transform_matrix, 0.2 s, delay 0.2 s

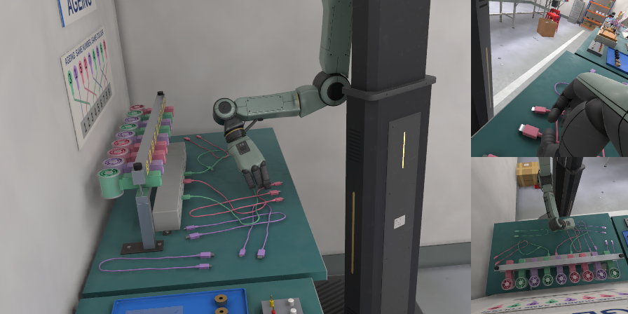R 85 296 33, -10 -28 -95, -94 35 0, 4, tips 22 40 128, 24 73 131, 8 52 90, -13 48 80. Base. Camera -1086 1090 713, 80 -47 -38, -53 -84 -7
matrix: -0.336 -0.937 -0.100 0.085 -0.893 0.350 -0.281 0.296 0.299 -0.005 -0.954 0.033; gripper: 0.004; thumb: 0.022 0.040 0.128; index: 0.024 0.073 0.131; middle: 0.008 0.052 0.090; ring: -0.013 0.048 0.080
base: 0.000 0.000 0.000

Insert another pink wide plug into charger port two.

matrix: -0.310 -0.945 -0.100 0.083 -0.900 0.326 -0.289 0.294 0.305 0.000 -0.952 0.025; gripper: 0.003; index: 0.024 0.072 0.131; ring: -0.013 0.048 0.081
